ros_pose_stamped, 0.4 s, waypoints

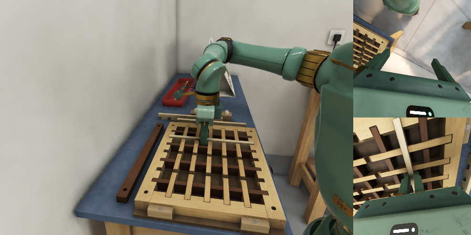R 463 -224 25, 0 0 -100, -34 -94 0, 11. L 356 206 221, 0 0 -100, 0 100 0, 110. Base. Camera 644 323 361, -16 -89 -42, -98 17 0
right_pose: {position: {x: 0.4631, y: -0.2239, z: 0.0250}, orientation: {x: -0.985, y: 0.172, z: -0.002, w: 0.000}}
right_gripper: {position: 0.0111}
left_pose: {position: {x: 0.3563, y: 0.2064, z: 0.2208}, orientation: {x: 0.001, y: -1.000, z: 0.001, w: 0.001}}
left_gripper: {position: 0.1100}
base: {forward: 0.0000, left: 0.0000, turn_left: 0.000}

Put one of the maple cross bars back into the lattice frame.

right_pose: {position: {x: 0.4627, y: -0.2237, z: 0.0205}, orientation: {x: -0.986, y: 0.168, z: -0.002, w: 0.002}}
right_gripper: {position: 0.0241}
left_pose: {position: {x: 0.3563, y: 0.2064, z: 0.2207}, orientation: {x: 0.001, y: -1.000, z: 0.001, w: 0.001}}
base: {forward: 0.0002, left: 0.0001, turn_left: 0.000}
